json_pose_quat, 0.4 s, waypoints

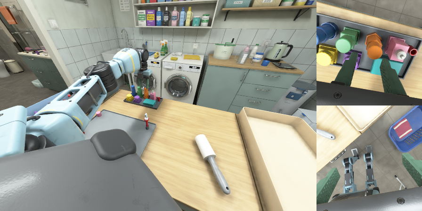R 389 -192 343, 0 0 -100, 0 -100 0, 110. L 565 631 114, 0 0 -100, 45 -89 0, 41. Base. Head 47 38. Camera 178 63 471, 53 58 -62, 73 -68 0
{"right": {"position": [0.389, -0.192, 0.343], "rotation": [0.000, -1.000, 0.000, 0.001], "gripper": 0.110}, "left": {"position": [0.565, 0.631, 0.114], "rotation": [0.002, -0.972, -0.233, 0.000], "gripper": 0.041}, "base": [0.000, 0.000, 0.000], "head": [0.824, 0.665]}

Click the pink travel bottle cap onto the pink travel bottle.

{"right": {"position": [0.388, -0.191, 0.343], "rotation": [0.000, -1.000, 0.000, 0.000]}, "left": {"position": [0.481, 0.644, 0.135], "rotation": [0.000, -0.972, -0.233, 0.001]}}
